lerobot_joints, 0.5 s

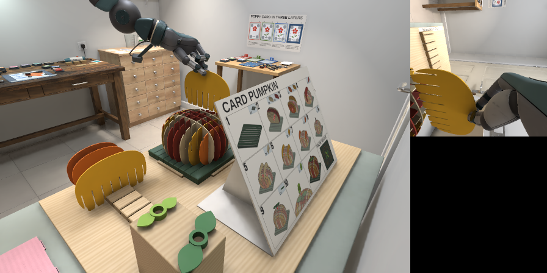R joints 84 75 63 -23 -57, 122 -797 1105, -44 -62 -64, 74 -66 14, 0, tips 16 40 124, 17 52 126, 7 44 66. Torso joints 941. Base. Camera -525 -795 1246, 88 -1 -47, 0 -100 1
{"j1.pos": 84.1, "j2.pos": 75.1, "j3.pos": 63.2, "j4.pos": -22.7, "j5.pos": -56.5, "grip.pos": 0, "thumb_x.pos": 15.6, "thumb_y.pos": 39.5, "thumb_z.pos": 124.2, "index_x.pos": 16.8, "index_y.pos": 52.1, "index_z.pos": 125.7, "middle_x.pos": 6.7, "middle_y.pos": 43.8, "middle_z.pos": 66.5, "t1.pos": 940.8, "forward.pos": 0.0, "left.pos": 0.0, "turn_left.pos": 0.0}

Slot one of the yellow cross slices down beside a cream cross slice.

{"j1.pos": 83.2, "j2.pos": 78.1, "j3.pos": 58.4, "j4.pos": -21.3, "j5.pos": -56.5, "grip.pos": 0, "thumb_x.pos": 16.9, "thumb_y.pos": 45.5, "thumb_z.pos": 122.3, "index_x.pos": 17.6, "index_y.pos": 45.7, "index_z.pos": 123.8, "middle_x.pos": 6.7, "middle_y.pos": 43.8, "middle_z.pos": 67.2, "t1.pos": 940.8, "forward.pos": 0.0, "left.pos": 0.0, "turn_left.pos": 0.0}
